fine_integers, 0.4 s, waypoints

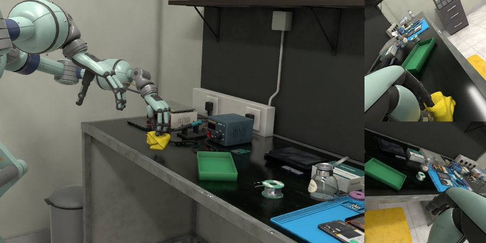R 482 15 227, 0 0 -100, 100 0 0, 96, tips 15 -12 123, 21 106 124, 4 106 125, -13 107 122. L 537 418 52, 7 -6 -100, -81 58 -10, 4, tips 14 -38 125, 25 -56 126, 7 -58 125, -10 -43 56. Camera 911 -1066 460, -18 95 -23, 98 20 4
48219,1494,22686,22202,22215,-12,9600,1493,-1201,12307,2112,10563,12425,394,10631,12533,-1256,10666,12163,53658,41794,5173,-14104,27639,-1415,357,1448,-3836,12497,2454,-5608,12557,670,-5778,12509,-1002,-4259,5593

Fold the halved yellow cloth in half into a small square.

48209,1559,22681,22199,22215,-1,9600,1492,-1200,12307,2112,10562,12425,393,10631,12533,-1256,10666,12164,53857,41612,6685,-14104,27652,-1405,0,1651,-5633,11843,2252,-4788,12247,568,-5115,12164,-1000,-4287,5559
